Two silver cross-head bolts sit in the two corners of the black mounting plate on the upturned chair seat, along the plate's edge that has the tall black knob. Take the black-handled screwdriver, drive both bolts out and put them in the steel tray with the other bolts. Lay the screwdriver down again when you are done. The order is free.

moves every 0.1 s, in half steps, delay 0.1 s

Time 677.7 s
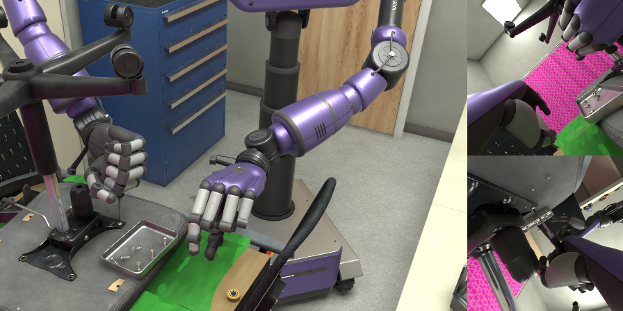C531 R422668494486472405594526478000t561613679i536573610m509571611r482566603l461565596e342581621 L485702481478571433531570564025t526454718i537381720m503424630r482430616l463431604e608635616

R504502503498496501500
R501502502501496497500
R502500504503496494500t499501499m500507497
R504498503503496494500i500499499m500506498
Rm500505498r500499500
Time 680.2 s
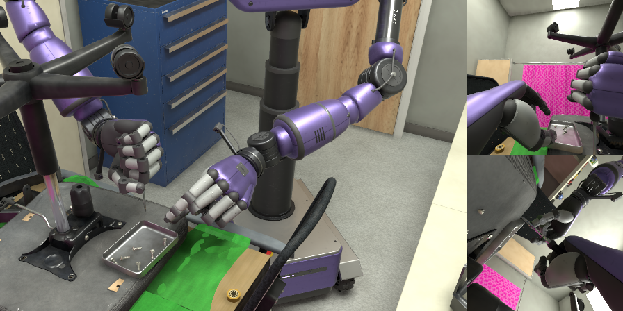C531 R435670502493486401600493494000t561613679i535574611m509570612r483566602l461565596e342585622 L464698507424550459490553584025t526454718i537381720m503424630r482430616l463431604e613654631

L482486546518508534500e497518520
R502500504500498500500 L482488548520508533500
L484486547519508531500
L488488545519508531500e503512514
R499496503 L490486544521508532500e508504502
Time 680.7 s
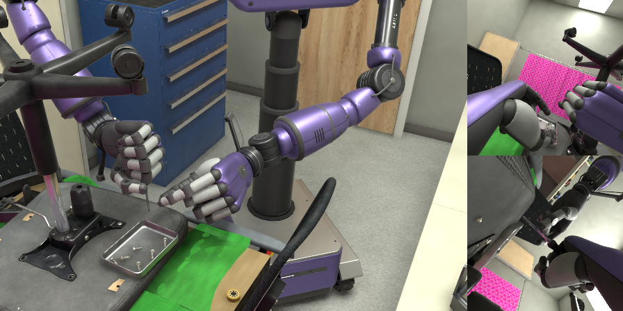C531 R435671502494486401600492495000t561613679i536574611m509570612r483566602l461565596e343586622 L458694519409531473483532593025t526454718i537381720m503424630r482430616l463431604e615660638

Ri500499500 L489486547523508531500e507502501
L488486545522508529500e506504503
L491488543521508527500e506504503
L494488540519508524500
L496490531515508519500
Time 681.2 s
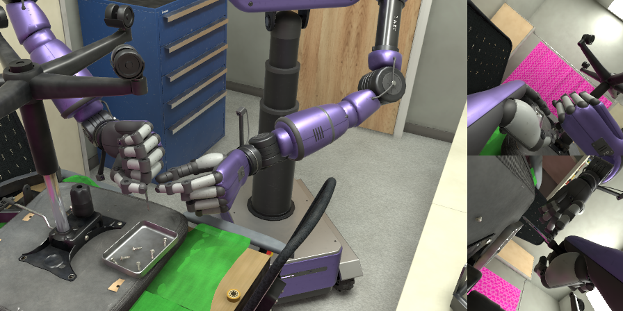C531 R435670502494486401600493495000t561613679i536573611m509570612r483566602l461565596e342585622 L455690530402510483484507598025t526454718i537381720m503424630r482430616l463431604e618664642

L495490525512506514500
L498492517507504510500
hold
hold
hold
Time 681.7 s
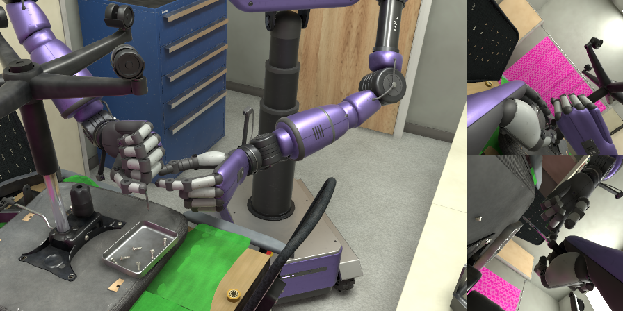C531 R436670502494486401600493495000t561613679i536573611m509570612r483566602l461565596e343585622 L455689534401503486486500599025t526454718i537381720m503424630r482430616l463431604e618664643

Ri500501500 L497496504
L492494498
L484492491
L471492488
L464496492
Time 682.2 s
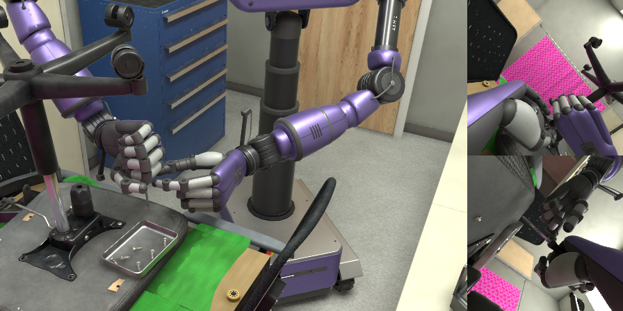C531 R435670502494486401600493495000t561613679i536574611m509570612r483566602l461565596e342585622 L451688531401502487487500599025t526454718i537381720m503424630r482430616l463431604e614662640

L464498496
L470500500
L479500502
L487500505
hold
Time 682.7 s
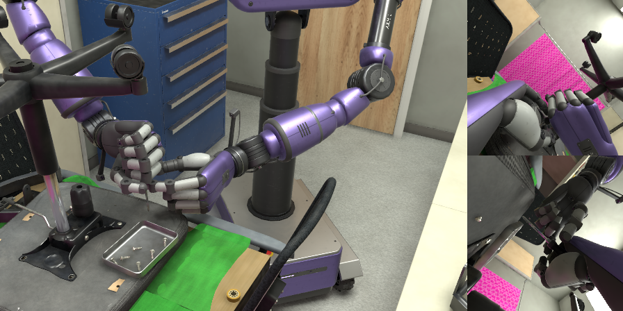C531 R435670502494486401600493495000t561613679i536574611m509570612r483566602l461565596e342585622 L444689531401503487487500599025t526454718i537381720m503424630r482430616l463431604e606660639

Ri500499500 L497496504
hold
hold
L501498506t500494500i497498500
hold
